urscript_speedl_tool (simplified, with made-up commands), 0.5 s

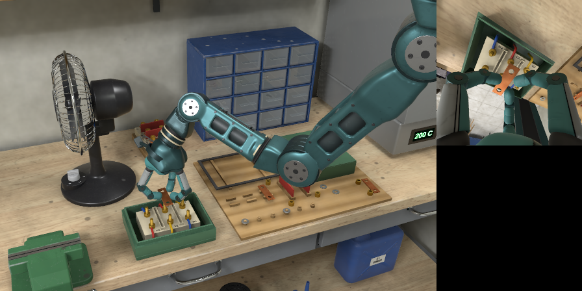R -108 728 934, 0 100 0, 93 0 37, 22, tips 0 -23 138, 15 9 135, -15 9 135. Base. Camera 833, 1 53 85, 100 -2 0

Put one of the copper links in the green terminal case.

speedl(in_tool([-0.011, -0.072, 0.032, 0.00, 0.00, 0.00]), a=5)
rq_move(242)
set_thumb([0.000, 0.000, 0.000])
set_index([0.000, 0.000, 0.000])
set_middle([0.000, 0.000, 0.000])
set_base([0.000, 0.000, 0.000])
